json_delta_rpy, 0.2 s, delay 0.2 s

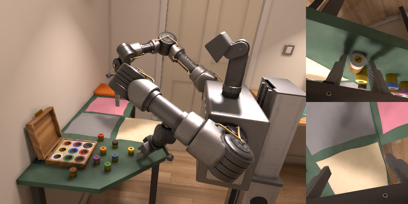R 570 -304 150, 0 0 -100, 0 -100 0, 110. L 367 -20 22, 48 -32 -82, 56 83 0, 42. Base. Camera 204 772 642, 15 -90 -40, -98 -19 7

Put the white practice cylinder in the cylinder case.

{"left": {"position": {"x": 0.0, "y": -0.1, "z": -0.1}, "grip": 0.02}}
